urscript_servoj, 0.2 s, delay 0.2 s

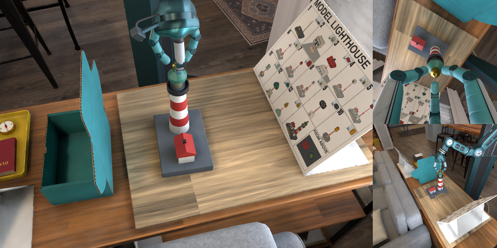R joints 84 29 90 13 -81 162, 157 -502 291, 0 0 -100, -45 89 0, 34, tips 0 -25 153, 22 13 152, -22 13 152. Torso joints 836. Base. Camera 343 -1026 792, -18 57 -80, 96 29 -1
servoj([1.4685, 0.4995, 1.5686, 0.2343, -1.4061, 2.8212])
rq_move(196)
set_thumb([0.000, -0.025, 0.153])
set_index([0.022, 0.013, 0.152])
set_middle([-0.022, 0.013, 0.152])
set_torso([0.836])
set_base([0.000, 0.000, 0.0000])

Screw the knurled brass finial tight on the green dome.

servoj([1.4753, 0.5629, 1.7585, 0.2361, -1.6559, 2.8754])
rq_move(146)
set_thumb([0.000, -0.040, 0.153])
set_index([0.034, 0.020, 0.152])
set_middle([-0.034, 0.019, 0.152])
set_base([0.000, 0.000, 0.0004])
